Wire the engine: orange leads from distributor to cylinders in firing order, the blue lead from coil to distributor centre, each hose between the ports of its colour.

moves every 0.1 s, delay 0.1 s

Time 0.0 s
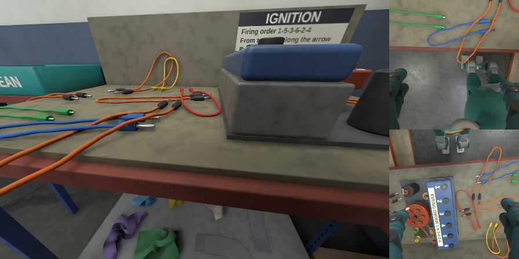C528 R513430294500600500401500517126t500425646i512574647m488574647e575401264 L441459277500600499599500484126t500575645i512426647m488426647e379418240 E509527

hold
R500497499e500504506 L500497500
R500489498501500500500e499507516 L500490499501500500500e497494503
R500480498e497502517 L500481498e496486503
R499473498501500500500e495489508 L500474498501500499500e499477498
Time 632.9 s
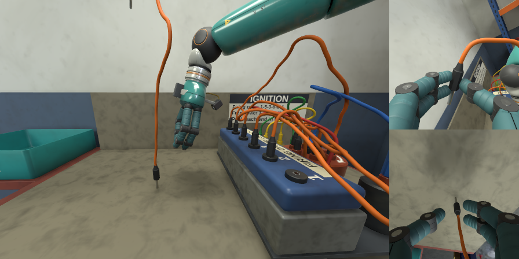C514 R490531328471595492534503406025t500479645i512520647m488520646e568459293 L458438344584500554545557431008t500515645i512490646m488489646e381479256 E496513

R481526490503500501500
R483520492502500500500
R485514493501500500500
R486509495
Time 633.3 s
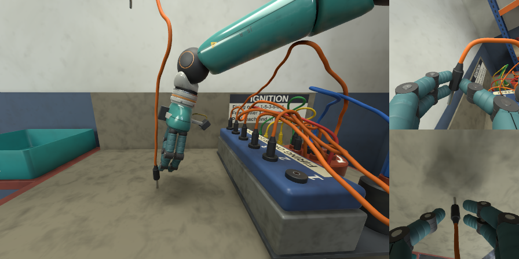C514 R482542324470595496534506406025t500479645i512520647m488520646e562463294 L458438344584500554545557431008t500515645i512490646m488489646e381478256 E496513

R489507497
R494504498
R498501499
hold
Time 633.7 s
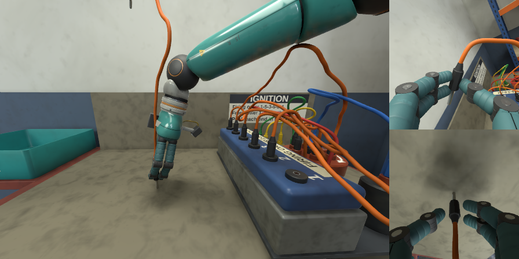C514 R477545323470595496534507406025t500479645i512520647m488520646e558465294 L458438344584500554545557431008t500515645i512490646m488489646e381478256 E496513

hold
hold
hold
R498500500499500503500t500503500i500497500m500498500
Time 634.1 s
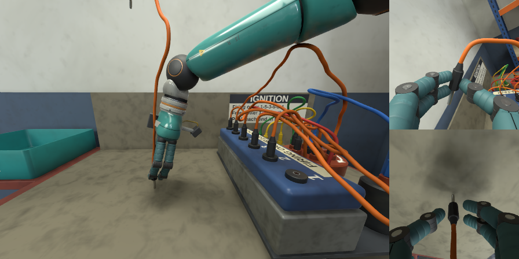C514 R477545322470595496534507406025t500479645i512520647m488520646e558465294 L458438344584500554545557431008t500515645i512490646m488489646e381479256 E496513

R496500499498500505500t500505500i500495500m500496500
R497501500498500504500t500505500
R499500500t500505500i500495500m500496500
Rt500505500i500495500m500496500
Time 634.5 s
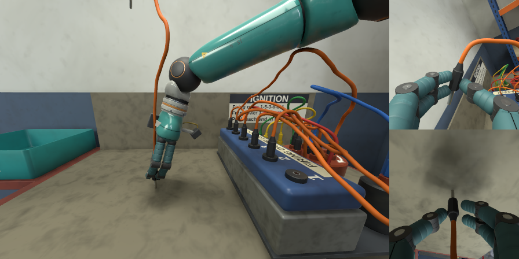C514 R476545322466594494534507406018t500483645i512517647m488518646e560467294 L458438344584500554545557431008t500515645i512490646m488489646e381479256 E496513

Rt500505500i500495500m500496500
Rt500505500i500495500m500496500
Rt500499500i500500499m500496501
Ri500500499m500496500
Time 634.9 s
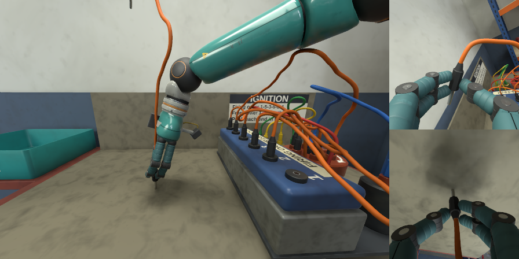C514 R476545322465594494534507406010t500487646i512514647m488514646e560467294 L458438344584500554545557431008t500515645i512490646m488489646e381479256 E496513

Rt500499499m500495500
Rm500494500
hold
Rm500500499
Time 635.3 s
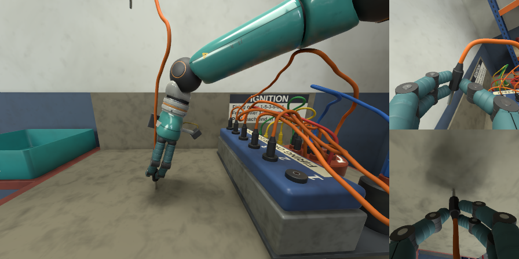C514 R476545322465594494534507406009t500485645i512514647m488509647e560467294 L458438344584500554545557431008t500515645i512490646m488489646e381479256 E496513

Rt500510496i500493497m500495496
Rt500519491i500486494m500488493
Rt500524487i500480491m500483491
Rt500520489i500479491m500487494
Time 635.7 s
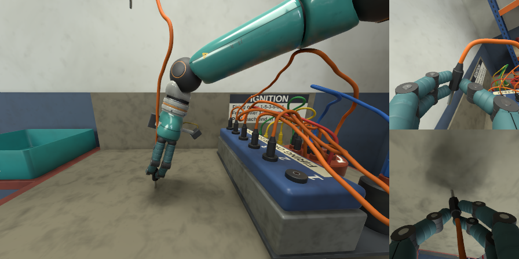C514 R476545322465594494534507406002t500489644i512514646m488503644e560467294 L458438344584500554545557431008t500515645i512490646m488489646e381479256 E496513

Rt500517491i500478490
Ri500477490
hold
Rt500516492i500479491
Rt500507497i500490497m500497499
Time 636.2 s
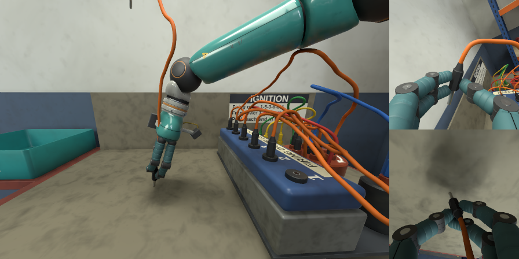C514 R476545322465594494534507406000t500491643i512514647m488498642e560467294 L458438344584500554545557431008t500515645i512490646m488489646e381479256 E496513

Rt500499500i500501500m500501500
Rt500498500i500502500m500502500
Rt500497500i500503500m500503500
Rt500497499i500503499m500504500
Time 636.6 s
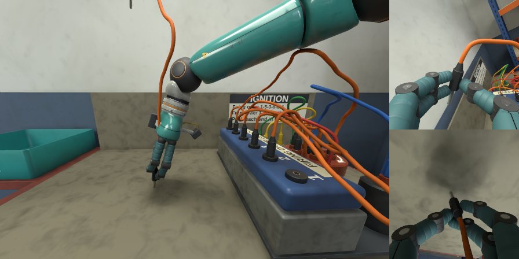C514 R476545322465594494534507406001t500489644i512517647m488499642e560467294 L458438344584500554545557431008t500515645i512490646m488489646e381479256 E496513

Rt500493501i500506500m500515503
Rt500493502m500520504
Rt500494502i500504500m500521504
Rt500496501m500518503
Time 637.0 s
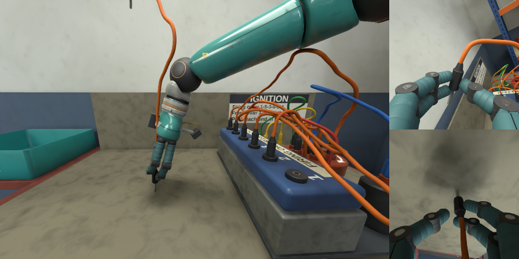C514 R476545322465594494534507406015t500484644i512522647m488509644e560467294 L458438344584500554545557431008t500515645i512490646m488489646e381479256 E496513

Ri500499499m500514502
Rt500498500i500498499m500511502
Ri500498499m500505501
Ri500497500m500496500
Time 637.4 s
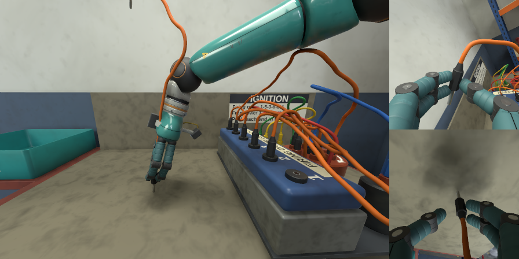C514 R476545322465594494534507406028t500480645i512524647m488527647e560467294 L458438344584500554545557431008t500515645i512490646m488489646e381479256 E496513

Ri500496500m500492499
hold
Ri500498500
Rm500498500
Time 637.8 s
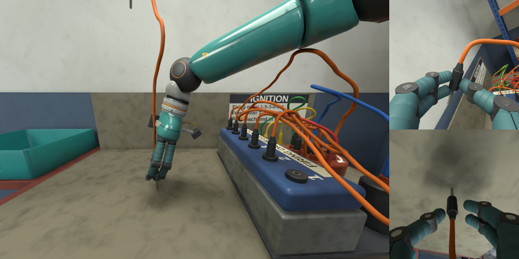C514 R476545322465594494534507406025t500479645i512521646m488522647e560467294 L458438344584500554545557431008t500515645i512490646m488489646e381479256 E496513

hold
hold
hold
hold
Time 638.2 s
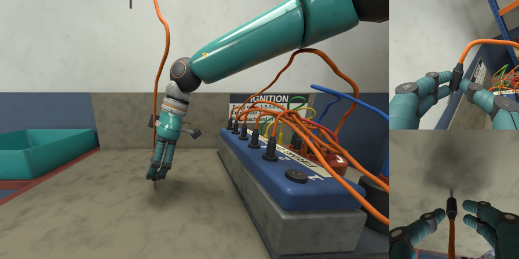C514 R476545322465594494534507406024t500479645i512520646m488520646e560467294 L458438344584500554545557431008t500515645i512490646m488489646e381479256 E496513

hold
hold
hold
hold
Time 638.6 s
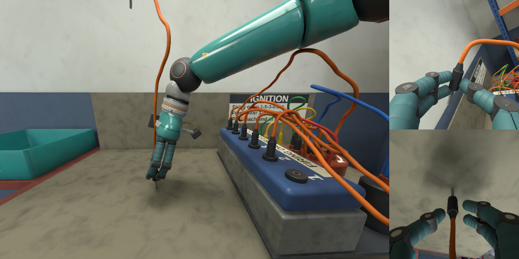C514 R476545322465594494534507406024t500479645i512520646m488520646e560467294 L458438344584500554545557431008t500515645i512490646m488489646e381479256 E496513

hold
R500502502t500504500i500496500m500495500
R500504503
R500503502i500496500m500495500
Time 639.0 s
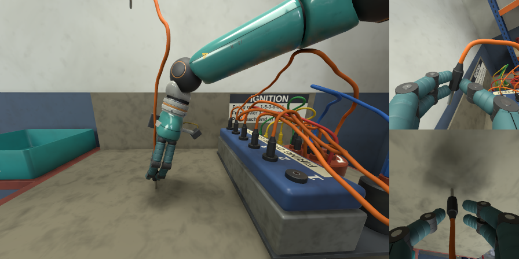C514 R476546323465594494534507406023t500480645i512519646m488520647e560467295 L458438344584500554545557431008t500515645i512490646m488489646e381479256 E496513

Rt500504500i500495500m500495500
Rt500504500m500495500
Ri500496500m500495500
Rt500504500i500495500m500495500
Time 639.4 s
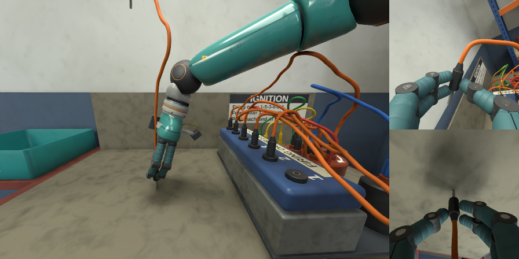C514 R476546323465594494534507406012t500485645i512514646m488514647e560468295 L458438344584500554545557431008t500515645i512490646m488489646e381479256 E496513

Rt500499500i500499500m500495500
Ri500501500m500495500
Ri500501499m500495500
Rt500506498i500495498m500497498
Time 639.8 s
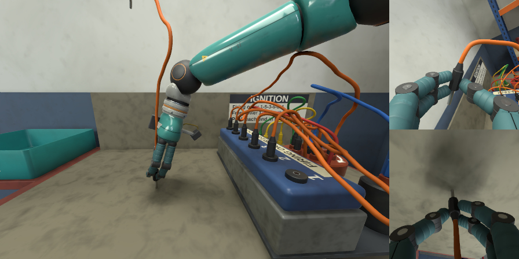C514 R476546323465594494534507406009t500485645i512513647m488508647e560468295 L458438344584500554545557431008t500515645i512490646m488489646e381479256 E496513

Rt500515494i500487495m500491495
Rt500523489i500480492m500486492
Rt500522488i500479490m500486492
Rt500520489i500476489m500491495
